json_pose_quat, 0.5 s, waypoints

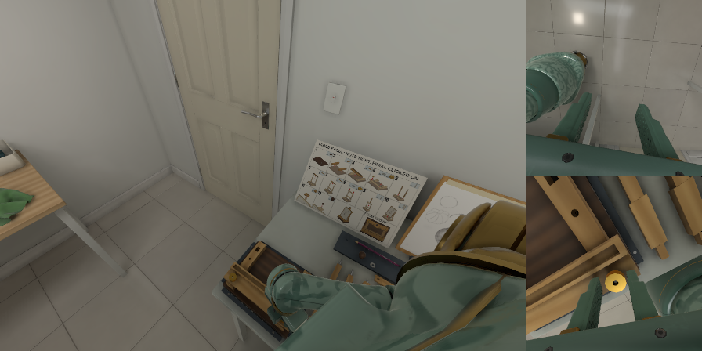R 211 -195 78, 0 -2 -100, -100 -2 0, 31. L 354 401 368, -1 0 -100, 98 18 -1, 54. Base. Head -35 42. Camera 98 -48 765, 61 -43 -67, -57 -82 0
{"right": {"position": [0.211, -0.195, 0.078], "rotation": [0.005, 0.714, -0.700, 0.005], "gripper": 0.031}, "left": {"position": [0.354, 0.401, 0.368], "rotation": [0.003, -0.641, -0.768, 0.003], "gripper": 0.054}, "base": [0.000, 0.000, 0.000], "head": [-0.610, 0.733]}

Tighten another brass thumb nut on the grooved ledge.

{"right": {"position": [0.211, -0.195, 0.079], "rotation": [0.005, 0.979, -0.205, 0.001]}, "left": {"position": [0.354, 0.402, 0.368]}, "head": [-0.609, 0.733]}
